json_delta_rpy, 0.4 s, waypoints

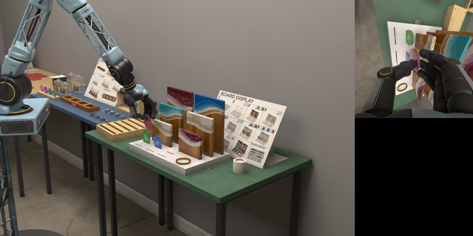R 654 29 186, 38 24 -89, 73 52 45, 0, tips 0 -5 173, 30 21 178, 0 19 178, -30 21 178. Base. Camera 595 -2060 812, 10 95 -29, 99 -10 0

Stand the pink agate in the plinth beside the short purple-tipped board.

{"arm": {"position": {"x": 50.9, "y": -80.3, "z": -29.9}, "rotation": {"roll": -0.3, "pitch": -0.1, "yaw": 0.0}, "thumb": {"thumb_x": 0.0, "thumb_y": 11.0, "thumb_z": -5.9}, "index": {"index_x": 0.0, "index_y": 0.6, "index_z": 0.1}, "middle": {"middle_x": 0.0, "middle_y": -13.8, "middle_z": -5.2}, "ring": {"ring_x": 0.0, "ring_y": 0.4, "ring_z": 0.0}}}
